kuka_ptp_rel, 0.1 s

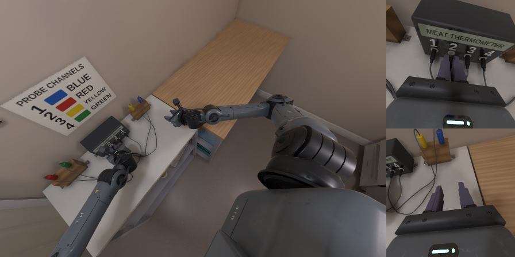R joints 6 58 -32 123 -10 -54 -109, 525 -288 110, 81 -1 -59, -1 -100 0, 38. L joints 66 17 -100 79 -10 -60 -72, 667 24 50, 85 0 -53, 0 -100 0, 11. Torso joints 569. Base. Camera 196 -51 722, 26 -36 -90, -81 -58 0

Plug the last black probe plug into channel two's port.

R: PTP_REL {A1 0.07, A2 -0.03, A3 0.03, A4 -0.06, A5 -0.08, A6 0.02, A7 0.02}
L: PTP_REL {A1 0.07, A2 -0.38, A3 0.22, A4 -0.99, A5 -0.16, A6 0.63, A7 -0.10}
L: GRIP(0.0)
